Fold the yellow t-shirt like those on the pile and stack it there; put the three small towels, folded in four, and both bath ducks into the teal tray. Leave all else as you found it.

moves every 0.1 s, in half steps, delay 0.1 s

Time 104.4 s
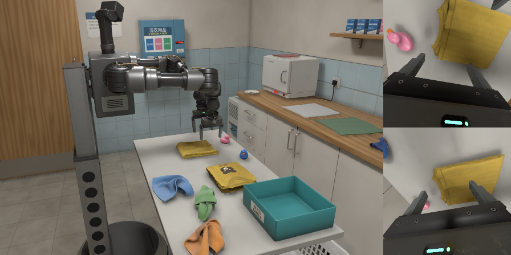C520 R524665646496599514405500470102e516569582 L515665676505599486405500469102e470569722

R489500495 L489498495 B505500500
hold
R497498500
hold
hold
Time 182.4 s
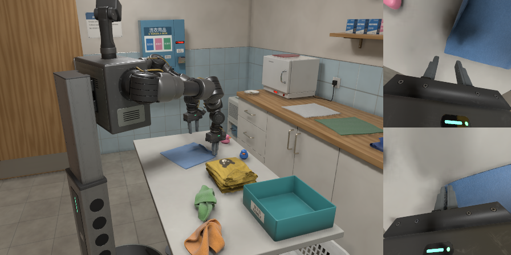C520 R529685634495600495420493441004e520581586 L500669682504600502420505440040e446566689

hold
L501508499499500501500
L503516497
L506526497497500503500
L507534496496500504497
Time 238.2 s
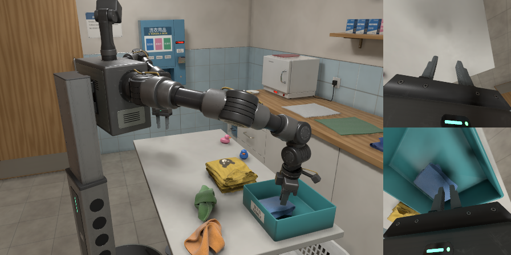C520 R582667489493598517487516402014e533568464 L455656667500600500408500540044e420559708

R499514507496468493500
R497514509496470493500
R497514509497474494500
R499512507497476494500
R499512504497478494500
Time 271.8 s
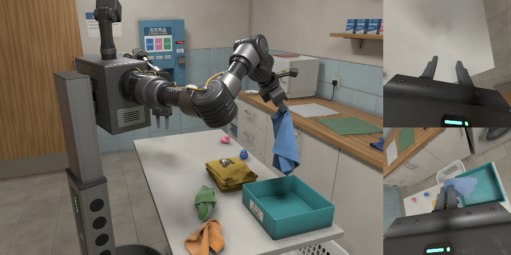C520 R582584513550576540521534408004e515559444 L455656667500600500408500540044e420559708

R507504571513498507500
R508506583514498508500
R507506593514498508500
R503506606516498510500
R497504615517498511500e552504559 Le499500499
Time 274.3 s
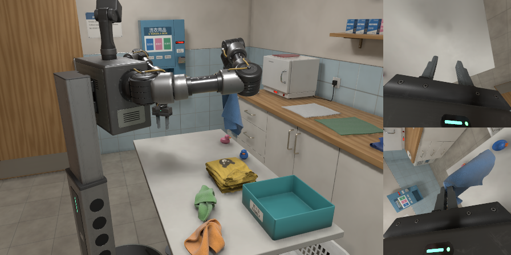C520 R548586634513569571498572431004e550558529 L455656667500600500408500540044e420559708

R422506572502500510500
R422508569502500507500
R419510566500500508500
R419510563500500508500
R417512559500500508500
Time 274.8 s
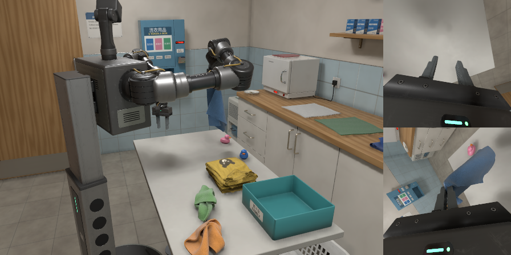C520 R532588650508569572494572431004e546558549 L455656667500600500408500540044e420559708

R419514555500500506500
R420516548500500506500
R428514542500502506500e468496558
R435514535500502506500e472484546
R444512529e475476537
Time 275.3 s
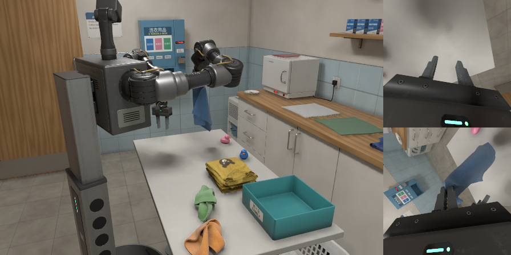C520 R511592665504570571489571430004e538558566 L455656667500600500408500540044e420559708

R454512522500500503500e479484530
R461508518500500503500
R470508513
R477506509500502503500
R487504504
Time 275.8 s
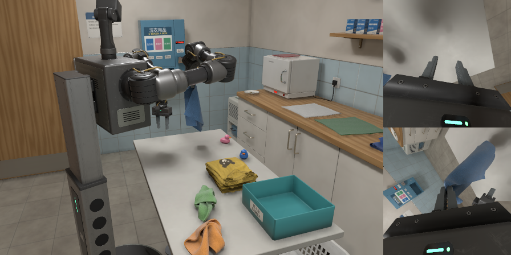C520 R500594670503570571487571430004e533555573 L455656667500600500408500540044e420559708

hold
hold
hold
hold
hold
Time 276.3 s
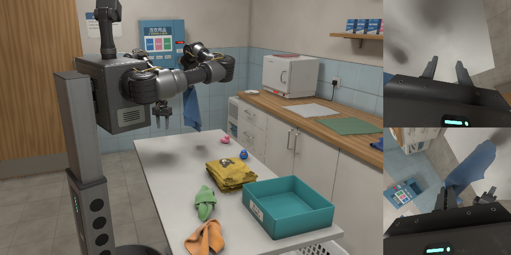C520 R498595671503571571486570430004e532555574 L455656667500600500408500540044e420559708

hold
hold
hold
hold
hold
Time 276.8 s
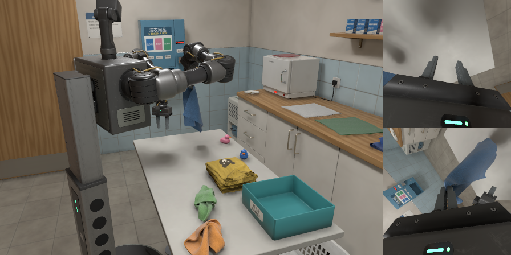C520 R498595671503571571486570430004e532555574 L455656667500600500408500540044e420559708

hold
hold
hold
hold
hold
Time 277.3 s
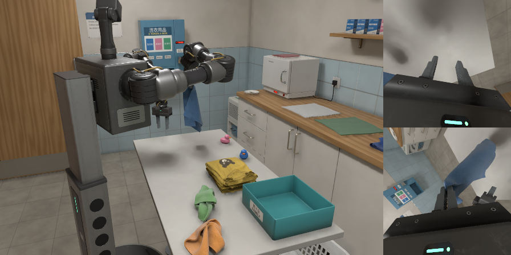C520 R498595671503571571486570430004e532555574 L455656667500600500408500540044e420559708

hold
L501498499499496499500
L503496497497494497500
L504494499494490497500
L504494499493490496500
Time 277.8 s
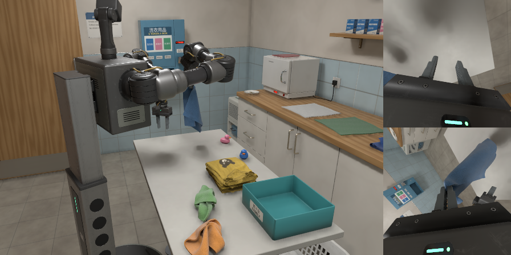C520 R498595671503571571486570430004e532555574 L455656667501600499407501538044e419559709

L507494498491486494500
L507492496490486493500
L508492497487482493500
L510490496487482493500
L510490496486480492500
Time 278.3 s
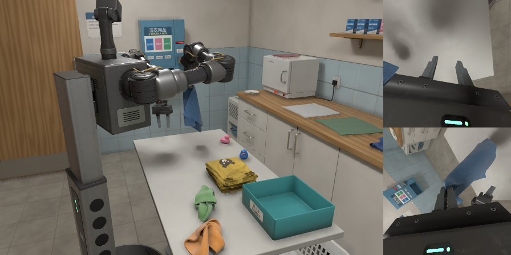C520 R498595671503571571486570430004e532555574 L457654666506599492404508527044e414560711

L510488496487478490500
L511488497484476490500
L513486496483476489497
L513486496483476489500
L515486496483474489500
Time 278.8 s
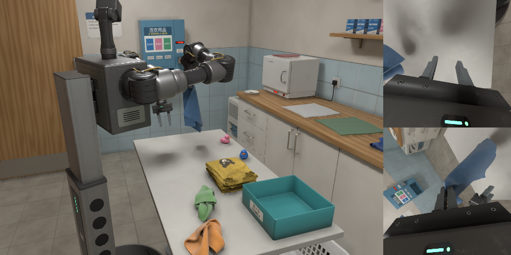C520 R498595671503571571486570430004e532555574 L459652665516597482402517507044e404562714

L514486497483472489500
L515484496481472488500
L515482496480472486500
L517482497480470486500
L516484498479470488500
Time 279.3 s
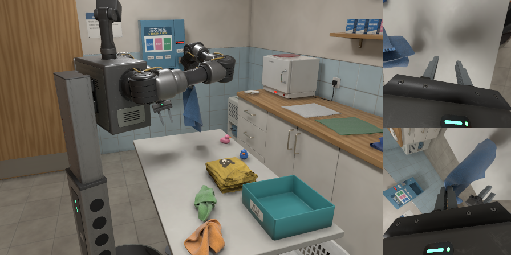C520 R498595671503571571486570430004e532555574 L463648664530591473405526482041e394565717

L516484498479470488497e458512503
L517482497479470488497
L517480497480468486500
R500498500 L517480500480468486500
L517480500480468486500
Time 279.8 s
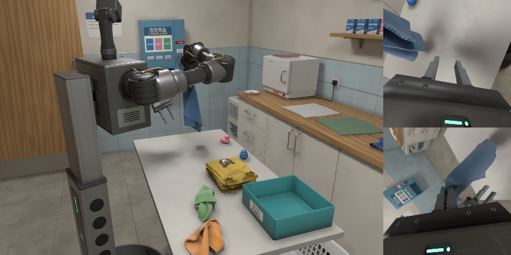C520 R498595671503571571486570430004e532555574 L467644664547582468417529453038e384569718

L517482500479470488500
L517482500480470486500
L517482500480470486500
L514482500480470486500
L514480500481470488500
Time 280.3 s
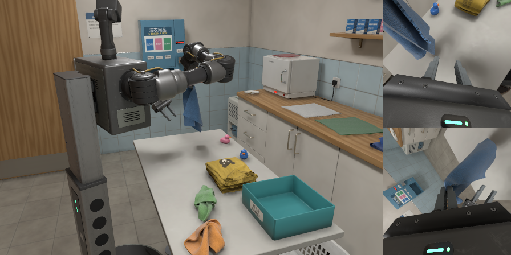C520 R498595671503571571486570430004e532555574 L471639664564571469435527429038e375573717

L516482501481472488500
L514484500481472488500
L514484503481472488500
L513484501483474489500
L513484501483476489497
